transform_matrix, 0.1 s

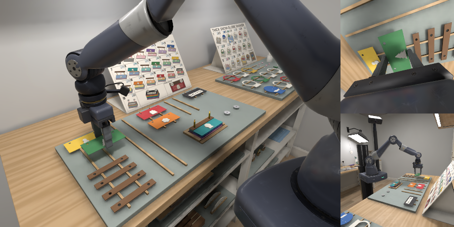R 458 417 74, 1 0 -100, -93 -36 -1, 57. Base. Camera -64 402 428, 81 -31 -50, -37 -93 -2
matrix: 0.360 -0.933 0.008 0.458 -0.933 -0.360 0.002 0.417 0.001 -0.008 -1.000 0.074; gripper: 0.057
base: 0.000 0.000 0.000

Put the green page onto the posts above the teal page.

matrix: 0.360 -0.933 0.006 0.457 -0.933 -0.360 0.000 0.365 0.002 -0.006 -1.000 0.091; gripper: 0.053
